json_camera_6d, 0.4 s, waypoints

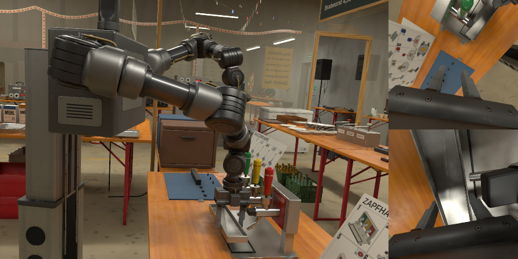R 119 315 1106, -6 99 14, 99 4 15, 65. L 141 -4 1354, -7 99 15, -89 1 -46, 35. Base. Camera 1287, 7 -99 -15
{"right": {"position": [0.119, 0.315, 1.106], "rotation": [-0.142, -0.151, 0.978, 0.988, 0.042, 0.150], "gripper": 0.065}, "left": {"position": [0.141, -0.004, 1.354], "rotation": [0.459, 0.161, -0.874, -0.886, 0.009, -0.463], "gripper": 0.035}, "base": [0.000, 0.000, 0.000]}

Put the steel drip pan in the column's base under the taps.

{"right": {"position": [0.137, 0.323, 1.109], "rotation": [-0.140, -0.155, 0.978, 0.988, 0.041, 0.148], "gripper": 0.056}, "left": {"position": [0.141, -0.004, 1.354], "rotation": [0.459, 0.161, -0.874, -0.886, 0.009, -0.464], "gripper": 0.035}, "base": [0.000, 0.000, 0.000]}
